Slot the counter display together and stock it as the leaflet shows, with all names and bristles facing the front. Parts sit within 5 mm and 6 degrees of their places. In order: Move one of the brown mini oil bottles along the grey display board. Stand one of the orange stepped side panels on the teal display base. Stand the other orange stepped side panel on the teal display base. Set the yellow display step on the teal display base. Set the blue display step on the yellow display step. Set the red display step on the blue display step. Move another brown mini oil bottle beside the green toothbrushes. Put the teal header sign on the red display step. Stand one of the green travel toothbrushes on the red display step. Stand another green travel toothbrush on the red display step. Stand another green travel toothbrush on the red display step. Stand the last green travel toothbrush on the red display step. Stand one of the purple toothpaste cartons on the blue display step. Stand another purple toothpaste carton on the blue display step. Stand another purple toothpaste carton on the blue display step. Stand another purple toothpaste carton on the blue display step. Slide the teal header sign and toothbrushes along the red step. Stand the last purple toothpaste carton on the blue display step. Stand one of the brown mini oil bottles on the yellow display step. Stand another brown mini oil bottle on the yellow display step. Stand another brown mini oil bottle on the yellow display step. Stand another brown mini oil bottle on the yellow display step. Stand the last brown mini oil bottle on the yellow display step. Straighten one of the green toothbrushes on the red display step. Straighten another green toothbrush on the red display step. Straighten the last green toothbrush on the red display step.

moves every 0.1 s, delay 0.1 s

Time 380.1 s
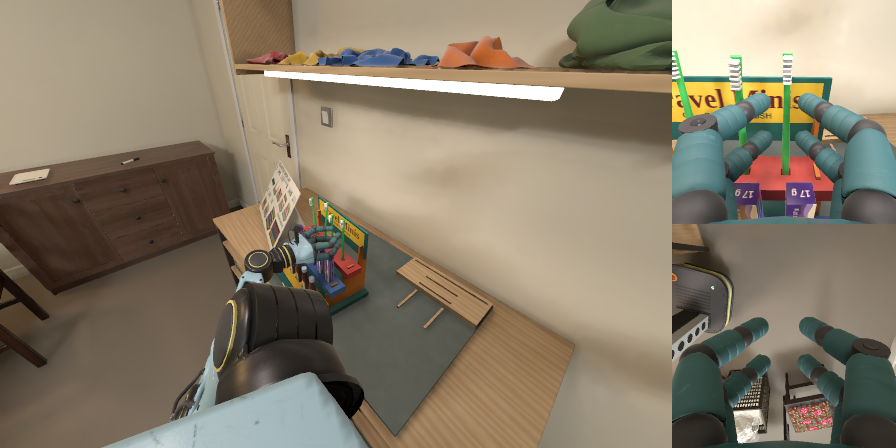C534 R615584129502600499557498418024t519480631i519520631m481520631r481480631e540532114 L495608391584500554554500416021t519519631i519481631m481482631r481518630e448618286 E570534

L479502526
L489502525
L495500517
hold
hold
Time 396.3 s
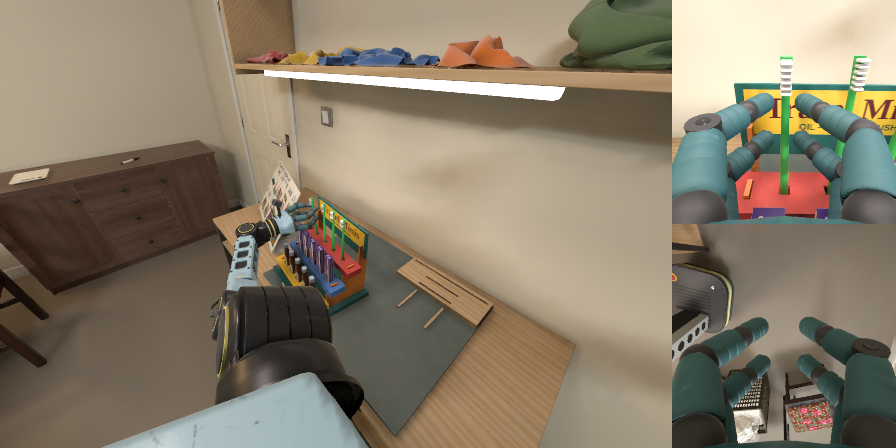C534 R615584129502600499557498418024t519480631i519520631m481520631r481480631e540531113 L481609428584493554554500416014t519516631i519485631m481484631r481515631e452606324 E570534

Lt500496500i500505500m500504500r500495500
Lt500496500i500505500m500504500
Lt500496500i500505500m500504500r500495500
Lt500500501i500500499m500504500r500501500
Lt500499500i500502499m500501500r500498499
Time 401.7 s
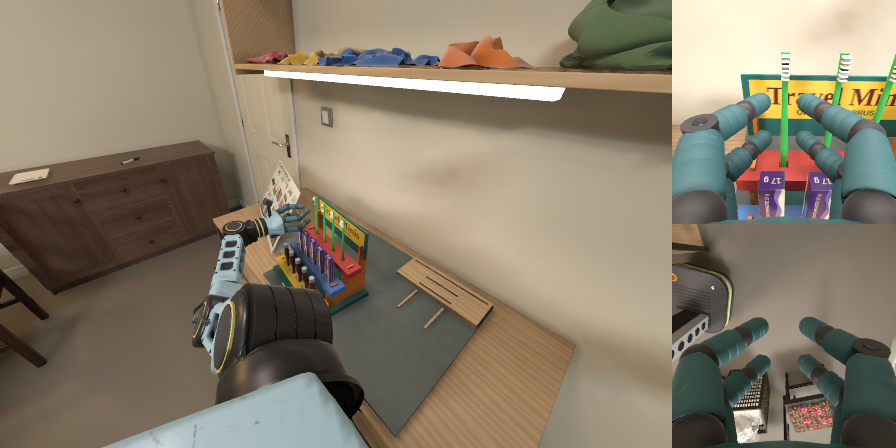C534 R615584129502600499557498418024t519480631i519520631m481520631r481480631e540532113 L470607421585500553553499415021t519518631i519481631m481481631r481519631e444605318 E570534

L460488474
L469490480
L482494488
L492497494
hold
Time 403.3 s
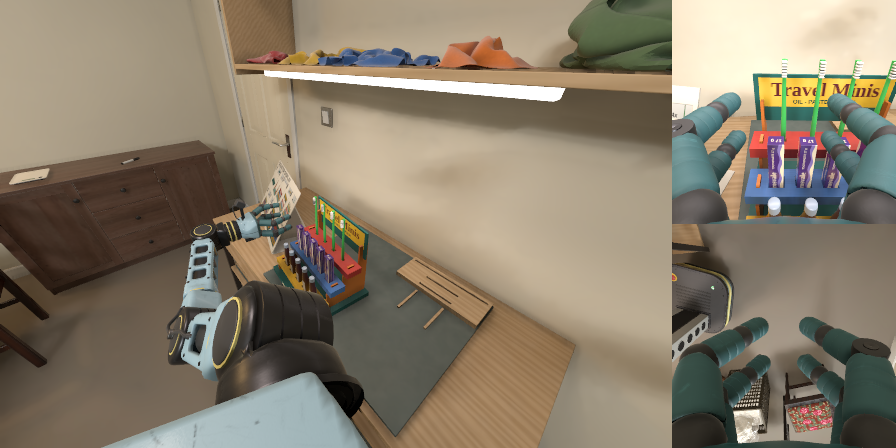C534 R615584129502600499557498418024t519480631i519520631m481520631r481480631e540532113 L457604413585500553553499415069t519543631i519457631m481457631r481542631e439604313 E570534

hold
hold
hold
hold
hold
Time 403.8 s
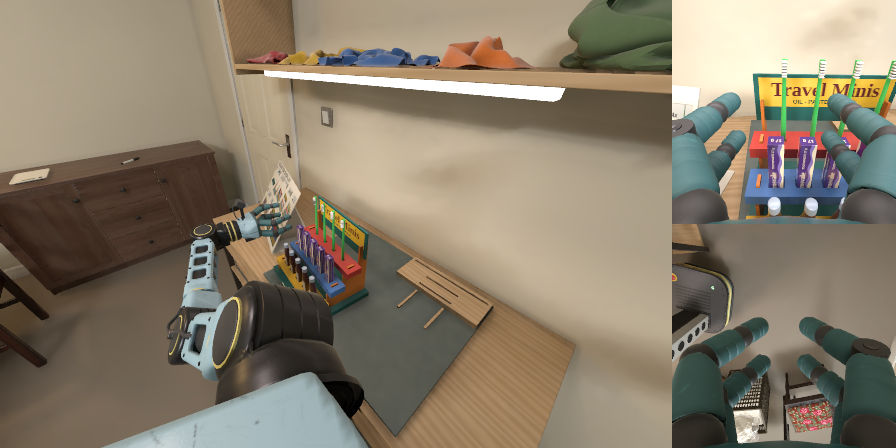C534 R615584129502600499557498418024t519480631i519520631m481520631r481480631e540532113 L457604413585500553553499415070t519543631i519457631m481457631r481542631e439604313 E570534

done
